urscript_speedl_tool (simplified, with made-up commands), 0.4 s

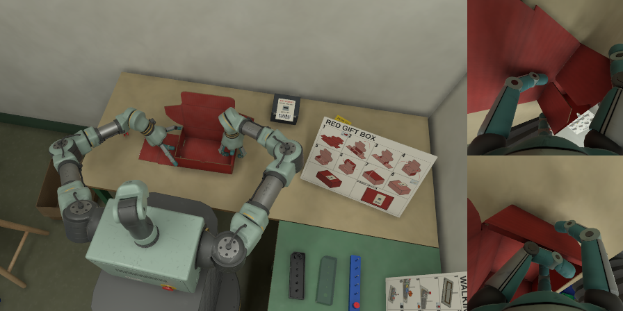R 7 1349 753, 5 100 -1, -16 0 -99, 44, tips 0 33 92, 25 12 147, -26 12 147. L -257 1388 795, 55 83 -8, 55 -29 79, 120, tips 0 101 135, 4 -1 142, -83 -54 138. Base. Camera 2163, 0 88 48, 100 0 0

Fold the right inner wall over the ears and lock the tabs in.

right: speedl(in_tool([0.000, 0.000, 0.000, 0.00, 0.00, 0.00]), a=5)
right: rq_move(148)
right: set_thumb([0.000, 0.000, 0.000])
right: set_index([0.015, 0.009, -0.001])
right: set_middle([-0.015, 0.008, -0.001])
left: speedl(in_tool([0.000, 0.000, 0.000, 0.00, 0.00, 0.00]), a=5)
left: rq_move(27)
left: set_thumb([0.000, 0.000, 0.000])
left: set_index([0.000, 0.000, 0.000])
left: set_middle([0.000, 0.000, 0.000])
set_base([0.000, 0.000, 0.000])
